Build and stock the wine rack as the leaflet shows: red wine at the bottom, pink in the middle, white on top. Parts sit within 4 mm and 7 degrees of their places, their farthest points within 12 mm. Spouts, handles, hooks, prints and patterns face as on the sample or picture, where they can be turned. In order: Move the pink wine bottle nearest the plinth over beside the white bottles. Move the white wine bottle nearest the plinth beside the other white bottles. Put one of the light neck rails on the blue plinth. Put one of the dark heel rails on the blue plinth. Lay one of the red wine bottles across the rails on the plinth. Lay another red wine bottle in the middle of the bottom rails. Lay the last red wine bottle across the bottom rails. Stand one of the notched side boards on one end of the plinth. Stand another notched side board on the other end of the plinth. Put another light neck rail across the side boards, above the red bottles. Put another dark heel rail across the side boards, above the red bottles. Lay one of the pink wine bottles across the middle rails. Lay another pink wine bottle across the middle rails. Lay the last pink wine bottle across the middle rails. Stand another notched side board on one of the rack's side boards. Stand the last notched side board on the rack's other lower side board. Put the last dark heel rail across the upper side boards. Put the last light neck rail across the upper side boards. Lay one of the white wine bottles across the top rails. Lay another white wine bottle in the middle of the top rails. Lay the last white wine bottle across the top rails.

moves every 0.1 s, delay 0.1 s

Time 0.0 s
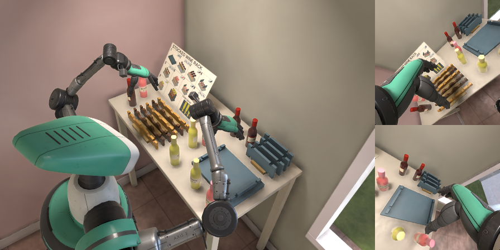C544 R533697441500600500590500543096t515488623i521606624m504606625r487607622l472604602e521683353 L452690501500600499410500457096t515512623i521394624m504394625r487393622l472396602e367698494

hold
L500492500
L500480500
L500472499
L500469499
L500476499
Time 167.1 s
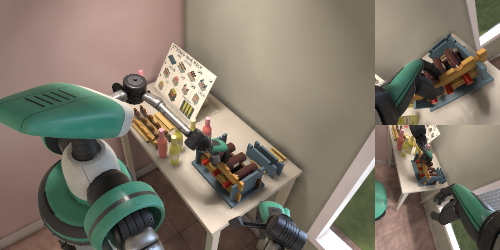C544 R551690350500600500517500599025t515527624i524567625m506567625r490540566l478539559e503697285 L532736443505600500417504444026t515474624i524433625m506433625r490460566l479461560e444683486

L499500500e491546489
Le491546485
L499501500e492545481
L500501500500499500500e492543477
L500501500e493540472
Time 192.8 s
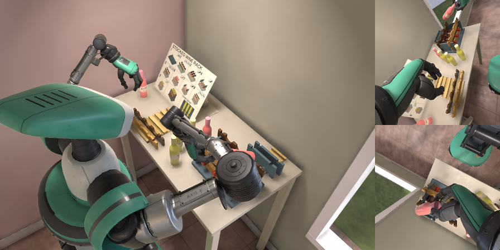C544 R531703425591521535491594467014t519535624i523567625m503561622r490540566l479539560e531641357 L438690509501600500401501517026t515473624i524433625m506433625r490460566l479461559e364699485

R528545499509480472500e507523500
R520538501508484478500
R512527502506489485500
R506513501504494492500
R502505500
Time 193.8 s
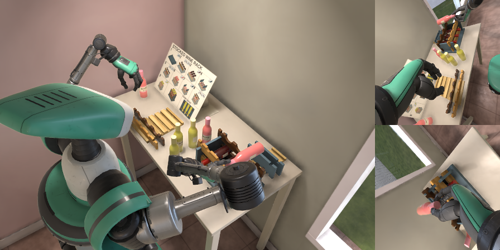C544 R538716426584491553524595478014t519535624i523567625m503561622r490540566l479539560e533650359 L438690509501600500401501517026t515473624i524433625m506433625r490460566l479461559e364699485

R500505500
R500510500
R500517499499499500500
R500522499
R500523500
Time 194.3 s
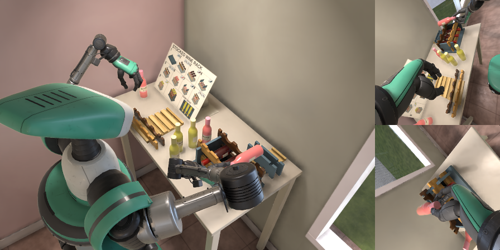C544 R538723426584492554523595477014t519535624i523567625m503561622r490540566l479539560e534653361 L438690509501600500401501517026t515473624i524433625m506433625r490460566l479461559e363699485

R500519500500500500500
R500515500
R500511500
R499508499
R500505499
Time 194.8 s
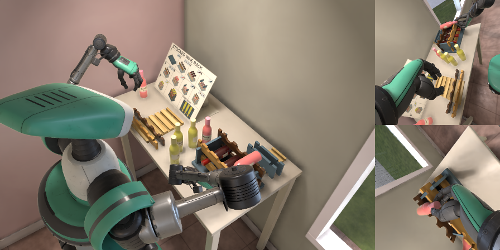C544 R538731426584493554523595477014t519535624i523567625m503561622r490540566l479539560e534658363 L438690509501600500401501517026t515473624i524433625m506433625r490460566l479461559e364699485

hold
R500501500
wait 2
Rt500514495i499492498m501494498
R499500500t500501500i500500501m500501500
Rt500499500i500501500
R500500500t500499500i500502500m500502500
R501500499t500499499i500502499m500502500
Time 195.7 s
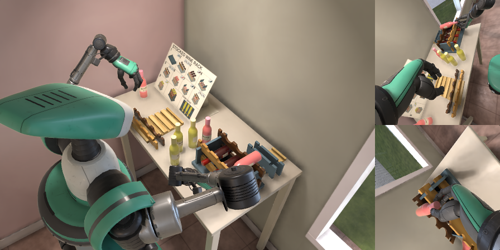C544 R538731426584492554523595477017t519533625i523568626m503562622r490540566l479539560e534659364 L438690509501600500401501517026t515473624i524433625m506433625r490460566l479461559e364699485

R501500498t500498499i500503499m499503500e502504495
R501500498t498487500i500508500m500511502e502504495
Rt497485500i500508501m502513503e501504497
Rt497489500i500505500
Ri501500500m503504501
